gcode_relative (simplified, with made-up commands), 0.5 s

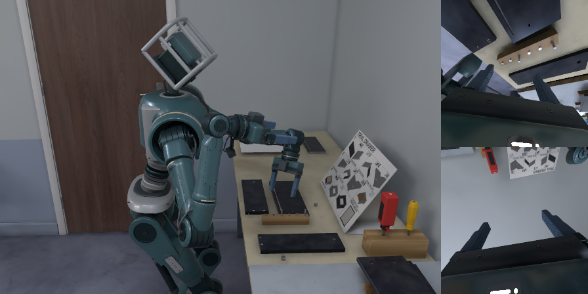R 362 -349 459, 91 34 -24, -33 94 5, 110. L 431 -75 126, -23 -33 -92, 74 -67 6, 84. Base. Camera 156 -1399 829, 3 93 -36, 100 -3 -1

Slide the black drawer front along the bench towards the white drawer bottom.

T2 G91 G1 X19.0 Y8.7 Z-14.4 A10.6 B-2.1 C16.6 S84.0
